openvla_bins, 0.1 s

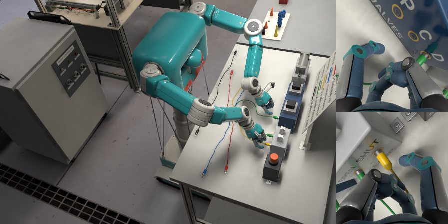R 475 153 1599, 63 66 41, -66 17 73, 0, tips 0 16 98, 23 0 123, 0 -16 74, -23 0 123. L 556 -14 1725, 66 60 46, 70 -26 -67, 0, tips 0 -16 98, 23 0 123, 0 15 75, -23 0 123. Base. Camera 1437, -16 -64 -75

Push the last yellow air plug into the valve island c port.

123 125 124 129 131 131 0 128 128 128 128 128 128 128 128 128 128 128 128 126 121 127 127 125 125 0 128 128 128 128 128 128 128 128 128 128 128 128 128 128 128
